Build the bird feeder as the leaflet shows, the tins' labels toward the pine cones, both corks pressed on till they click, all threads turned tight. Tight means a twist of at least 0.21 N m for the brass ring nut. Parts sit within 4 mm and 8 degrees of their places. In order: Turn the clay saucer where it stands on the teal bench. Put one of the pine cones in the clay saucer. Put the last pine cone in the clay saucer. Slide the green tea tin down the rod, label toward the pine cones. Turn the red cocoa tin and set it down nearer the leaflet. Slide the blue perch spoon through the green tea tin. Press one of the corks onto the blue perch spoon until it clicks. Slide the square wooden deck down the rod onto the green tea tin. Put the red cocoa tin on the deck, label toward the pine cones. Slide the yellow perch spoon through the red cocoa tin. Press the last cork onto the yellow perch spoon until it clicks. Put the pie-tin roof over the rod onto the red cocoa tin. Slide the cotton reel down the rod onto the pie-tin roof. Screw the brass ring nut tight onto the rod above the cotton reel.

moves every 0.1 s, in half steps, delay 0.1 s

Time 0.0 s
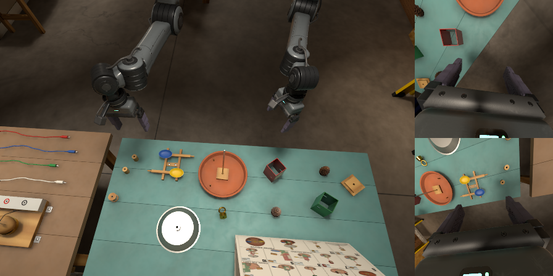C561 R429679361509599487402511514094e461634443 L559693376486599496462499593094e584643465

hold
R500504500 L500504500
R500518500e500518500 L500518500e500516500
R500534500e499536502 L500534500e500536500
R500546503e500544500 L500546503e500544500
R500552500e507542498 L500552500e496542502
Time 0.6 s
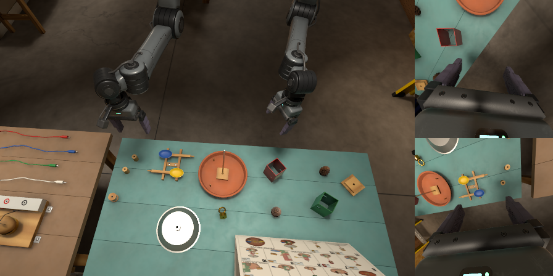C561 R429686361509599487402511514094e461640443 L559700376486599496462498593094e584649465

R501548498e504540498 L500548500e497540500
R500542500e500540500 L500540500e500540500
R498538499e499540502 L500538500e500540500
R500538500e500540500 L500540500e500540500
R502540501e500540500 L500540500e500540500
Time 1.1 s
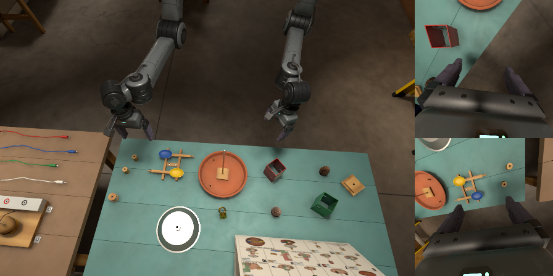C561 R429698361509599487402511514094e462651443 L559712376486599496462498593094e583660466

R500532500e496540502 L500532500e503540500
R500518500e490532503 L500516500e506532499
hold
hold
hold
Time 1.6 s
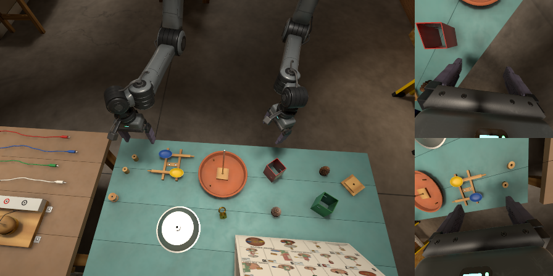C561 R429703361509599487402511514094e460657444 L559716376486599496462499593094e584667465

hold
R500500500500498500500 L500502500500502500500
R497500500499492502500 L498502499498508499500
R495500504496482505500 L495500496494518498500
R494498505495470506500 L492500497492530497500
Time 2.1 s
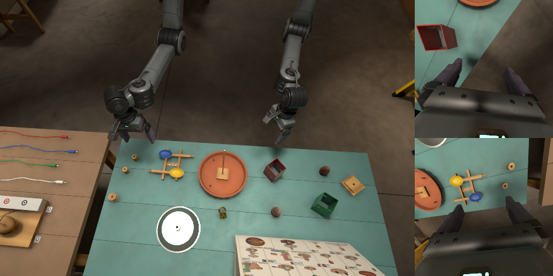C561 R429703361508599487401509507094e461657444 L559716375486599495469501595094e584667466

R492498507494462508500 L490500497491540496500
R490496507492452511500 L488498493486550495500
R488496509491440513500 L486498492485560494491
R486496512489430514500 L483498493482572491500
R483494513489422519500 L478498489478580489475
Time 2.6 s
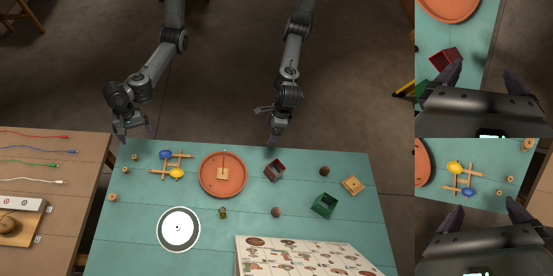C561 R426701363505598482410497457094e463660450 L555716374488599489521514597089e585667467

R482494514489414522500 L478498489479586485500
R479494515489408524500 L479496487479590482477
R481492513488406526500 L478496486479590482500
R481494516490406527500 L477496488480590480485
R481494516490406530500 L476496489479592477500
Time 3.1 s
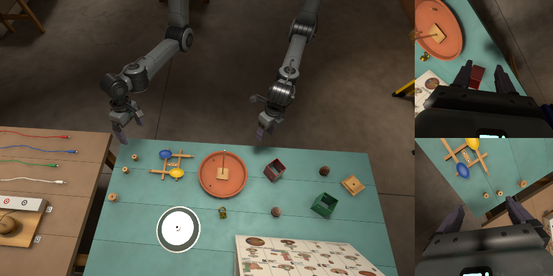C561 R420700367501597475477476406094e467663456 L549715371491597478588519544040e592667465

R479492515492406531500 L477496488479592475500
R479492515495406534500 L477496488479592472500
R479494515494408535500 L475496487480592470500
R479494515494410535500 L475496487479592467500
R481492513495410536500 L477496488481590466500e552476429
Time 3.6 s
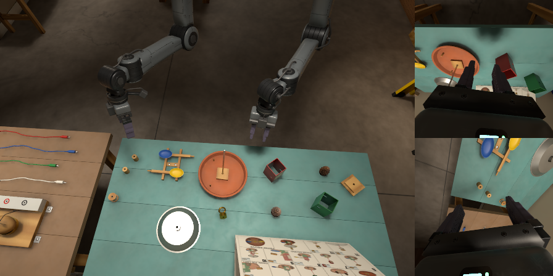C561 R415698372495594467565478427094e471664460 L542714367492594465590492457040e605665453

R481492513498410540500 L477496488481588461500e547468423
R479492515499410542500 L475496487482588460500e537462423
R478492516499410542500 L476496489484588458500e528458421
R479492515501410543500 L477496488482588457500e521454421
R482492514501412546500 L477496488483586453500e511450421
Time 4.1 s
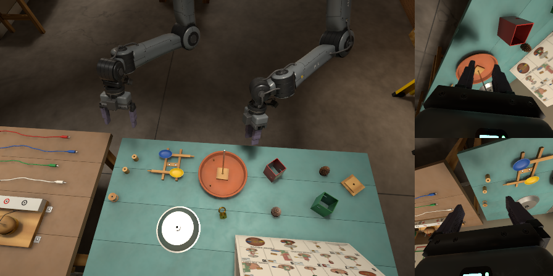C561 R409695376490591459599512504094e472665461 L536713364495589454519456412040e615654431

R481492516503414547500 L476496489484584451500
R478492516503414547500e465504514 L474494488485584449500
R479492515504414548500e453504520 L475494487486582448500
R479492515505414551500e442504539 L474494488485582447500
R479492515505416551500 L476496489486578445500
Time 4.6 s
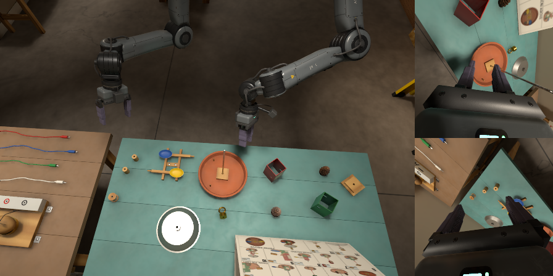C561 R404693380485587452550548572094e461666468 L529712360497583444432457441040e611639411

R480494517506418552500 L477496491486572445500
R478492516508420553500e415486582 L471496489485564449500
R481492516508420556500e421478581 L466494485483552455500
R482492514508420556500e425470579 L457490481478540462500
R481492516510424554500e429464572 L443488476471522471500
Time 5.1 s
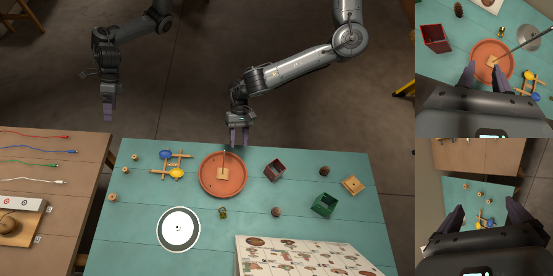C561 R398691384480582446460544581094e439661489 L521710356499573432400493494040e596626400

R479492515510428554500e434460566 L434486471466506485500
R483494513509436552500e443460557 L443486476472498494500
R485494514507446545500e456464550 L462490484481496499500
R479490519500458537500e472468554 L483496493490498500500
R464484528493472532500e490472564
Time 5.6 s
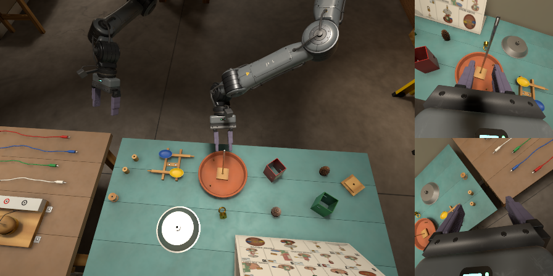C561 R393689388477576439411509545094e425651505 L508707351503557418400499496040e578625401

R448476541481488526500e515478578
R438472551473500520500e536488579
R443476547477504515500
R461482533482504511500
R478490516 L500498497
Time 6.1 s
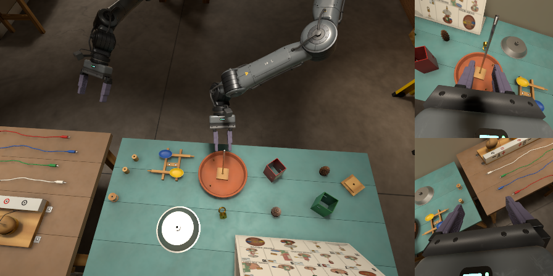C561 R379682399467559426409500541094e431647522 L508707351503557418400499496040e578625401

R494498505
hold
hold
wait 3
R501502498
hold
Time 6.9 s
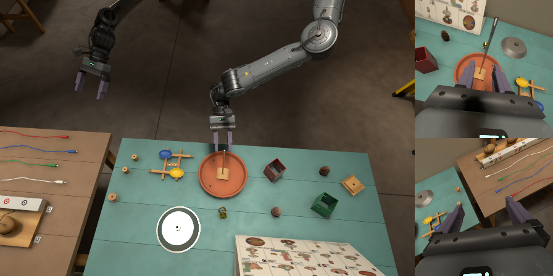C561 R379682400466558426409500542094e432647523 L508707351503557418400499496040e578625401

hold
hold
L499500484
L501500468500500497500
L501498458
L502500457
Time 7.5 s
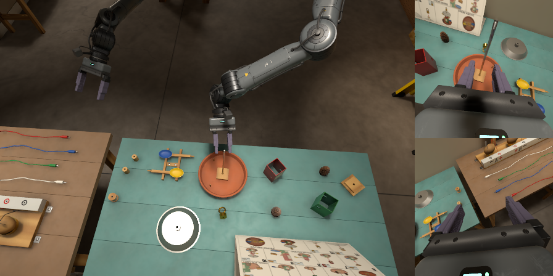C561 R379682400466558426409500542094e432647523 L508707347504557418400501496040e576623401

L501500461
L500500470
L500500483
hold
hold
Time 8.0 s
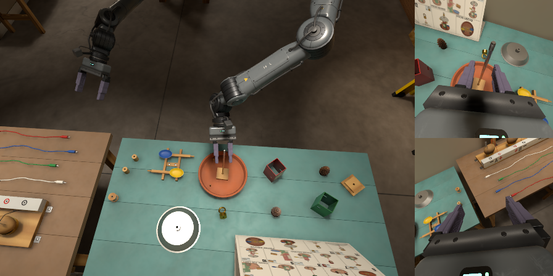C561 R379682400466558426409500542094e432647523 L509707339504557418400501496040e575622400

L500500500500500500460
hold
hold
hold
hold
hold
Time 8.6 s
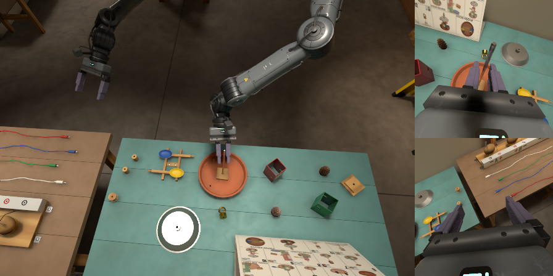C561 R379682400466558426409500542094e432647523 L509707339504557418400501496006e575622400

hold
hold
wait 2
L497488500500506500500
L497478500500514500500
L498476496498524499500
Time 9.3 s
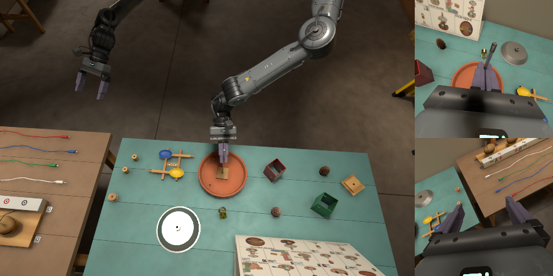C561 R379682400466558426409500542094e432647523 L508706339499558418400500501006e577620399

L498486493496532499500
L497494498498534499500
L497496500501534498500
L498494499498536499500e522458484
L500494497497536498500e531472488
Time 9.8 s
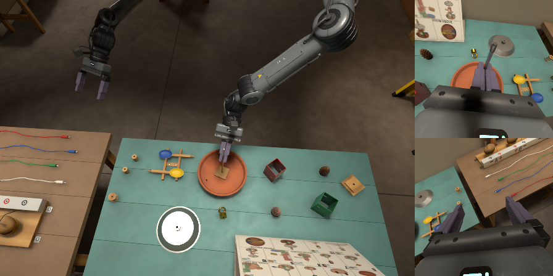C561 R379682400466558426409500542094e432647523 L507705339472557423406500533006e582607393

L500494500498536499500e539486491
L497494500500536500500e539494494
L496494499497536500500e537500497
L497490500497536500500e543506499
L499490502498536499500e546510502
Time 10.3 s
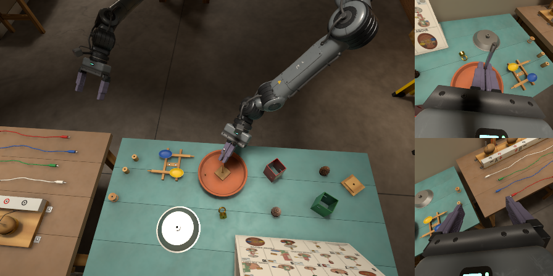C561 R379682400466558426409500542094e432647523 L507704340445557439425500567006e593606391

L500492500500534500500e542514504
L498496499499534502500e535518506
L496494502499536502500e528518506
L499494502497536500500e525518506
L500494500497536500500e518520506
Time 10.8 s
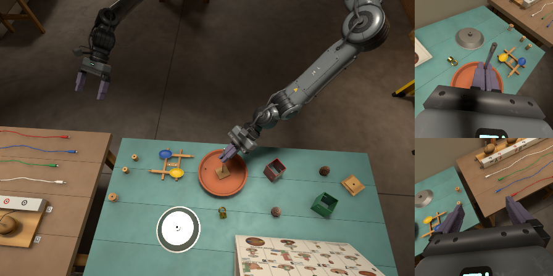C561 R379682400466558426409500542094e432647523 L506704340429557459450500586006e602610393

L500494500497536500500e512520507
L499494502499536502500e504520505
L499494502499534502500e493516502
L500496503497534500500
L499494502497532500500
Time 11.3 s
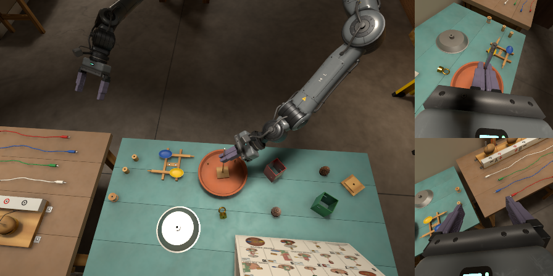C561 R379682400466558426409500542094e432647522 L506704341419557485482500598006e602614395

L500498500497526500500
L498508499499516502500
L501518498500508500500
L500512500
hold
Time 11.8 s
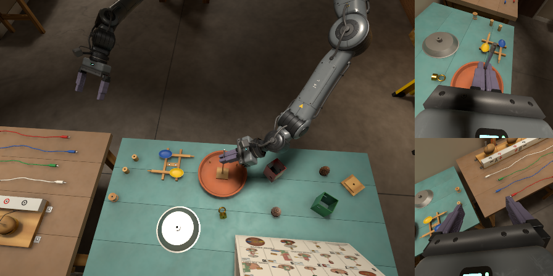C561 R379682400466558426409500542094e432647522 L506707342418557497497500600006e595617396

hold
L501496498499500502500
L500500497499500502534
hold
L500500500
hold
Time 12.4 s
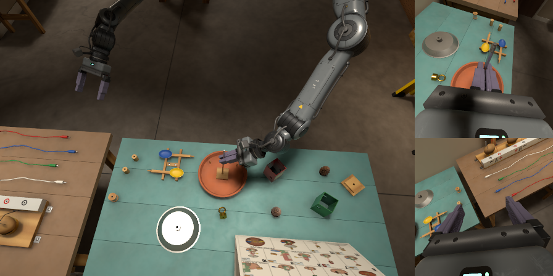C561 R379682400466558426409500542094e432647522 L506707341417556497497501600020e595617396

hold
hold
R504500498 L504502501
R525500493500494500500 L524500501
R549500487500486500500 L549500504501498498500
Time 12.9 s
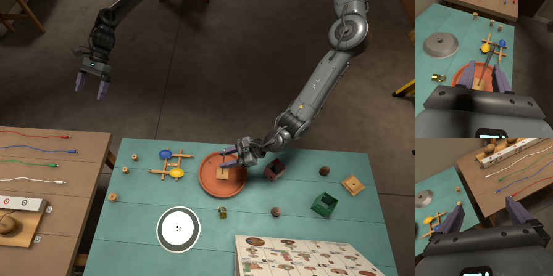C561 R380682400466558425409500541094e432647523 L506707341417556497497501600040e597617396

R577500480501480498500e503504502 L573494509501490498500
R593500474503476500500e504506498 L583486516502482497500e605470503
R603500472503474500500 L586478521502474494500
R601500470500474500500 L585472526502468494500
R600500472500474500500 L583474532502464494500
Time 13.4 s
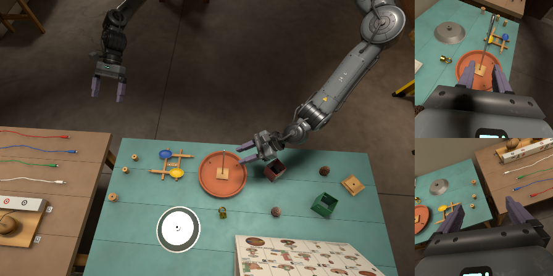C561 R403682393482559421402500521094e433648522 L527704345421559484480500598040e624608398

R605500473501474498500e501508486 L583474532502464497500
R603500472501474498500e501512481 L585472530502464497500
R601500470498472499500e499512477 L583472529501464498500e588484555
R602500473498472499500e498512476 L585472530501464498500e587494567
R602498476497474500500e500514473 L586474531500464500500
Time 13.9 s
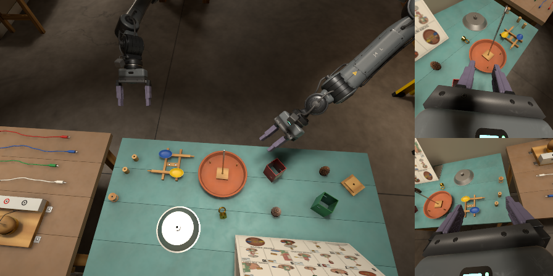C561 R431683385503559419400500496094e433651517 L551696353433562459448500585040e649602411

R599498474497474500500e503516470 L586470528497464500500
R592500476498476499500e502516467 L586470528497464500500
R571500481498482499500e501512471 L585472530498466503500
R551500488500486500500e501508478 L586474531498466503500
R526500495500492500500 L585474530495466504500
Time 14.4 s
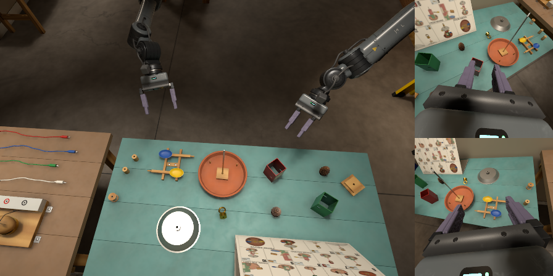C561 R454682379520557421403500476094e434654509 L575688362450561438422500563040e666598431

L577474527495468504500
R500500500 L561480522498474503500
L542484514498480503500
L522492507
hold
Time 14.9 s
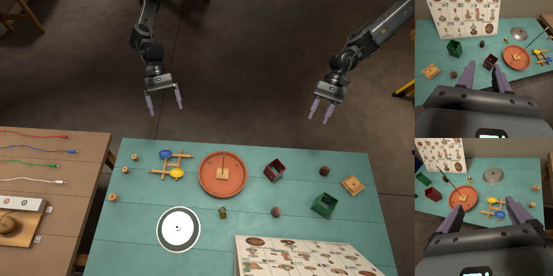C561 R457682379522557421404500474094e434654509 L592682368465558426409499542040e673596443

hold
hold
hold
hold
R500506500e500506500 L501506498e500508503
R500518500e500518500 L501516498e500520503
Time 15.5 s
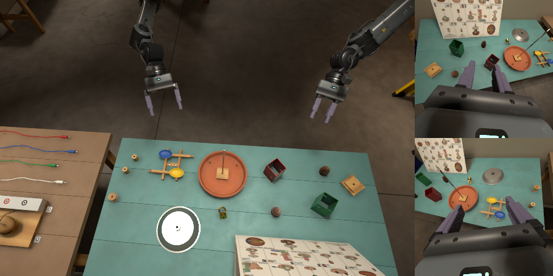C561 R457683378522557421404500474094e434655509 L592683367465557426409500542040e673597443

R500528500e500530500 L500528500e500530500
R500538500e500538500 L499538502e498538499
R500546500e502542501 L500548500e498546496
R500552500e503542502 L500554500e496548495
R502548501e502540501 L500546500e498544496
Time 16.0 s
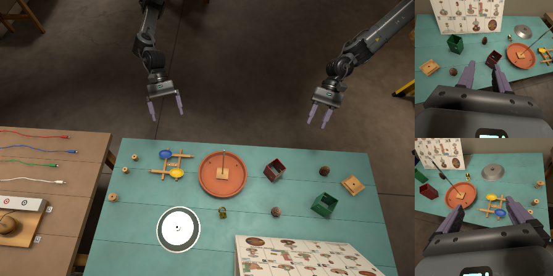C561 R457694378522557421404500474094e434665509 L592694367465558426409500542040e672607443

R500542500e500540500 L499540502e500540500
R500536500e500540500 L500536500e502540501
R500536500e500540500 L500538500e500540500
R500540500e500540500 L500540500e500540500
R500540500e500540500 L500538500e500540500
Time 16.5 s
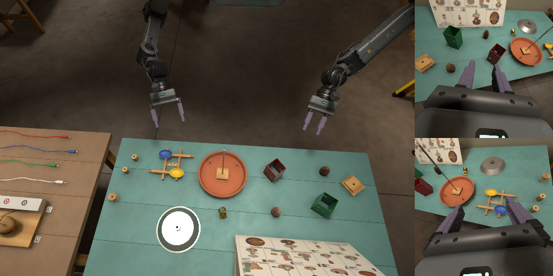C561 R457705379522557421404500474094e434676509 L592705367465557426409500542040e672618443

R500538500e500540500 L500538500e500540500
R500538500e500540500 L500540500e500540500
R500540500e500540500 L500540500e500542500
R500538500e498540499 L500538500e500540500
R500542500e500540500 L500542500e500542500
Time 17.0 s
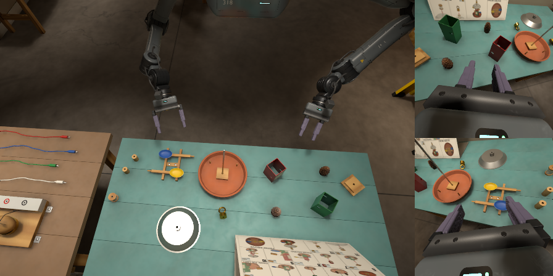C561 R457716379522557421404500474094e434687509 L592716367465557426409500542040e672629443

R500540500e500540500 L500540500e500542500
R500540500e500540500 L499538502e500540500
R500536500e498540499 L500536500e502538501
R500528500e496540499 L500530500e502536504
R500518500e496528499 L500518500e504524505
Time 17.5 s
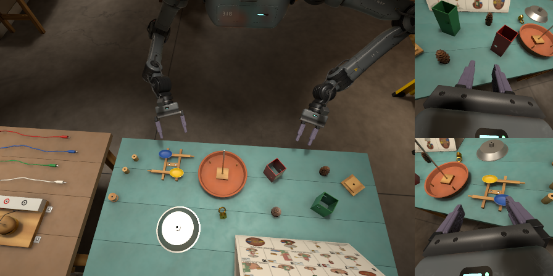C561 R457726379521557421404500474094e434698509 L592726368465557426409500542040e673640443

hold
hold
hold
hold
hold
L491488481501500498500
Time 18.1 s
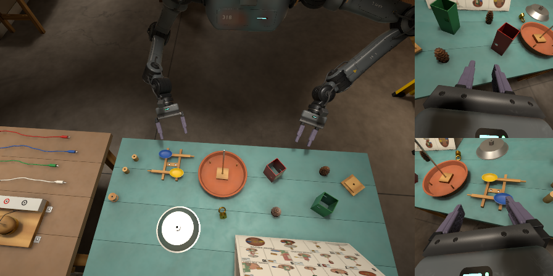C561 R457727379522557421404500474094e434699509 L592727367465557426409500542040e673641444

L482470460502502497510
L472454440504504498500
L466446428507504498515
L464446421506504495500
L461450419506504495500
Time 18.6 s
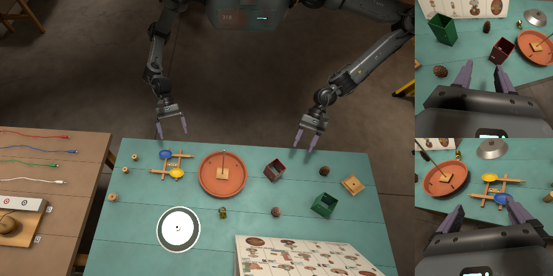C561 R457727379522557421404500474094e434699509 L585717353465561429410500544055e669637434

L457462414507504498500e456482425
L458478409507504498500e449480420
L458500409506506495500
L456520411506506495500
L457538414507504498500
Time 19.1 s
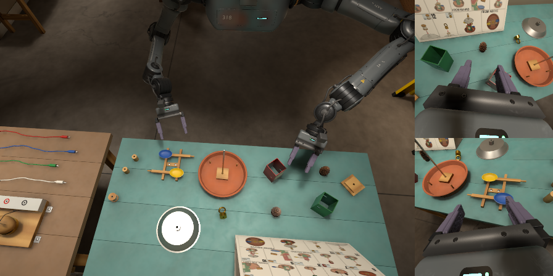C561 R457727378521557421404500474094e434700509 L574711329464566434413501549055e654635413

L461552419507504498500
L464558424505504496500
L467556431505504496500
L475546447504504498500
L483534463501502498500
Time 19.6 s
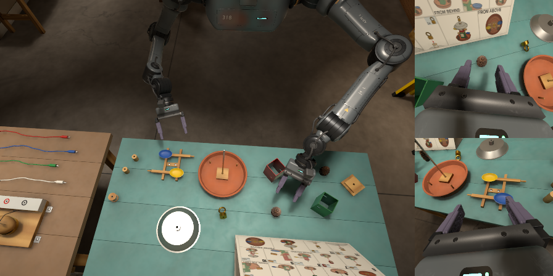C561 R457727379521557421404500474094e434700509 L563725308463571440415500552055e633642399

L494518481
L499506494
hold
hold
L495518496501502498500
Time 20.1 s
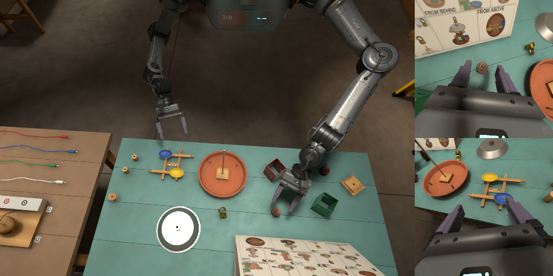C561 R457727379522557421404500474094e434700509 L562728304463571440415500552055e630644398

L491536488
L488544486
L489542484500500500500
L492540487
L493532490
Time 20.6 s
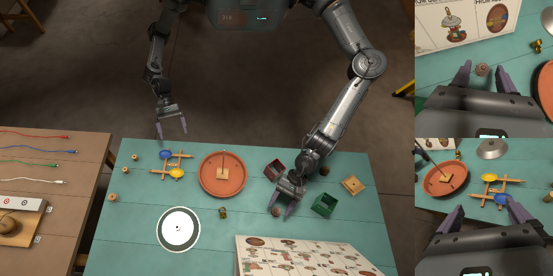C561 R457727379521557421404500474094e434700509 L559737301463572441415500553055e621650396

L495518494
hold
hold
L500500500500500500469
hold
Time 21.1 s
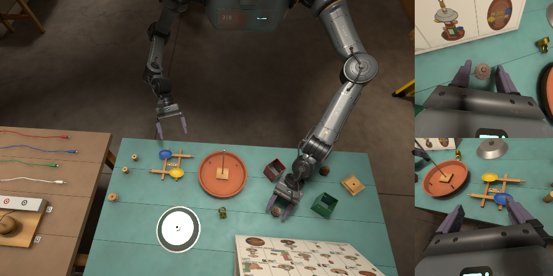C561 R457727379522557421404500474094e434700509 L558741300463572441415501553055e619652396

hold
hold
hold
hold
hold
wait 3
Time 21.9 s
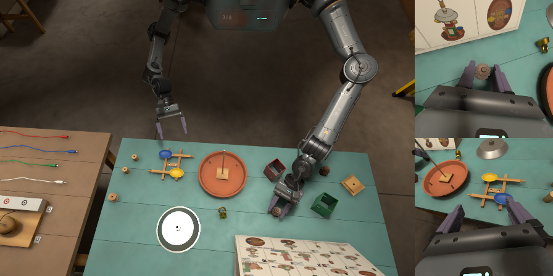C561 R457727379522557421404500474094e433700509 L558741300463572441415500553029e619652396

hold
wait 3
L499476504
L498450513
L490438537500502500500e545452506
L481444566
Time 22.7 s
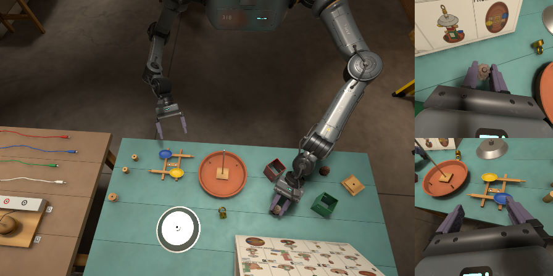C561 R457727379522557421404500474094e434699509 L558734302463572441415501553029e625646396

L468452583502504501500
L456460590
L444470586500502500500
L435478581500502500500
L427486578500504500500
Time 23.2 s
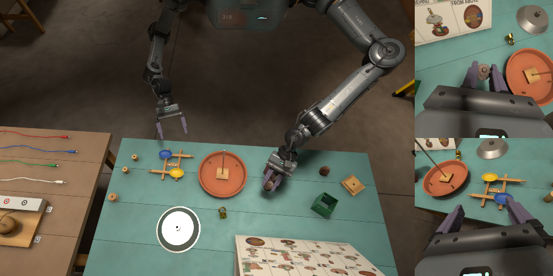C561 R457727379522557421404500474094e434699509 L547722325462572442417500555028e634640399

L423492575e472496484
L418496574500502500500e460502480
L418498571500502500500
L417500568500504500500
L414502566
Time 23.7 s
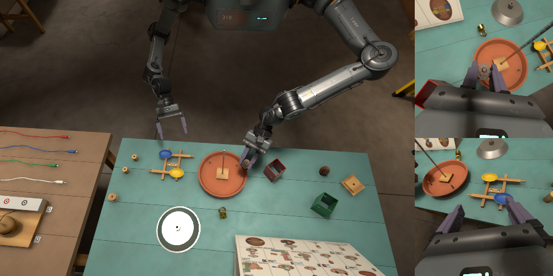C561 R457727379522557421404500474094e434700509 L525721345460572443418501558028e623642395

L410508561500502500500
L409514550500504500500
L412528522
L421538496500502500500
L443538480500502500500e437516498
